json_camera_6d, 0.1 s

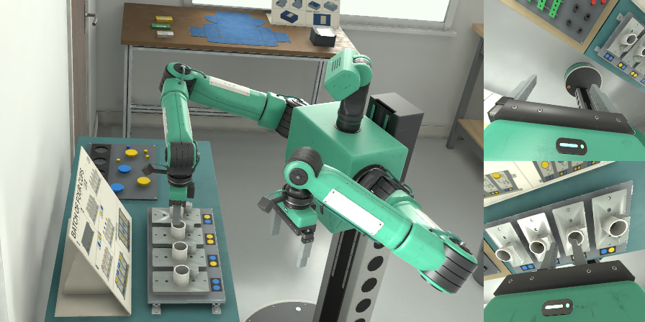R -188 160 1841, -11 85 51, -5 -52 85, 29. L 104 191 1445, -11 85 51, -45 -51 74, 110. Camera 1228, 12 -85 -51
{"right": {"position": [-0.188, 0.160, 1.841], "rotation": [-0.992, -0.072, -0.099, -0.047, -0.518, 0.854], "gripper": 0.029}, "left": {"position": [0.104, 0.191, 1.445], "rotation": [-0.886, 0.147, -0.439, -0.449, -0.505, 0.737], "gripper": 0.110}}

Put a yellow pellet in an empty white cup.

{"right": {"position": [-0.203, 0.137, 1.885], "rotation": [-0.992, -0.066, -0.105, -0.055, -0.527, 0.848], "gripper": 0.029}, "left": {"position": [0.104, 0.191, 1.444], "rotation": [-0.886, 0.146, -0.440, -0.449, -0.504, 0.738], "gripper": 0.110}}
